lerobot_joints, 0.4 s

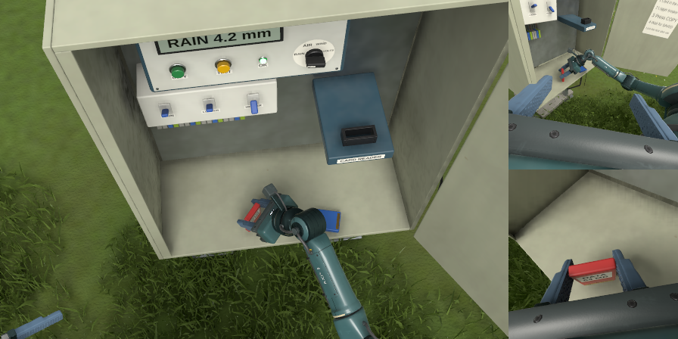R joints 53 31 -31 75 -108 68 -32, 652 -179 61, 49 59 -64, 78 -63 2, 54. L joints 81 57 -12 132 -69 75 24, 295 131 412, 46 -83 -31, -88 -48 -3, 110. Torso joints 144. Camera 77 -179 1343, 48 -2 -88, -11 -99 -4
{"right_j1.pos": 52.6, "right_j2.pos": 30.7, "right_j3.pos": -30.8, "right_j4.pos": 75.4, "right_j5.pos": -107.9, "right_j6.pos": 68.3, "right_j7.pos": -32.5, "right_grip.pos": 49, "left_j1.pos": 81.3, "left_j2.pos": 57.1, "left_j3.pos": -12.0, "left_j4.pos": 132.2, "left_j5.pos": -69.1, "left_j6.pos": 75.4, "left_j7.pos": 24.3, "left_grip.pos": 100, "t1.pos": 143.6}

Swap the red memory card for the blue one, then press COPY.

{"right_j1.pos": 51.5, "right_j2.pos": 30.6, "right_j3.pos": -31.0, "right_j4.pos": 74.6, "right_j5.pos": -107.6, "right_j6.pos": 67.1, "right_j7.pos": -34.1, "right_grip.pos": 46, "left_j1.pos": 81.3, "left_j2.pos": 57.1, "left_j3.pos": -12.1, "left_j4.pos": 132.2, "left_j5.pos": -69.2, "left_j6.pos": 75.4, "left_j7.pos": 24.3, "left_grip.pos": 100, "t1.pos": 143.6}
